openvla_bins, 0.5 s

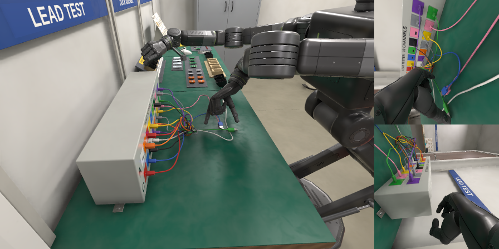R -194 -262 867, -76 65 8, 7 21 -98, 6, tips 17 32 106, 18 62 108, 6 43 74, -10 40 66, -21 39 59. L 127 -15 725, 6 100 -1, 100 -6 6, 71, tips 15 12 123, 15 -105 124, 7 -43 74, -10 -40 66, -22 -39 60. Base. Camera 431, -2 -83 -56

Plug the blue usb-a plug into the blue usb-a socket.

128 128 128 128 128 128 16 128 128 128 128 128 128 128 128 128 128 128 128 128 128 128 127 119 128 126 138 133 148 128 118 130 129 136 129 128 128 128 128 128 128 128 128 128 128 128 128
